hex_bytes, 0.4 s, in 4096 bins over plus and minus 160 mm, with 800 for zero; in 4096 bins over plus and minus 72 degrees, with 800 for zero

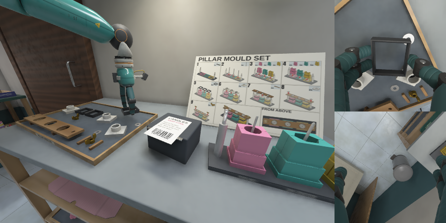R 400 -96 -138, 0 100 0, -42 0 91, 126, tips 0 -75 146, 12 74 147, -12 74 147. L -147 151 411, 0 100 0, 51 0 -86, 48, tips 0 33 145, 12 -33 147, -12 -33 147. Base. Head 40 22. Camera 221, 0 37 93, 100 0 0

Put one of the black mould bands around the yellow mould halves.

800800800800800800000800800800800800800800800800BB1B935F98058068F4BC1800800800800800800800800800800800800800800
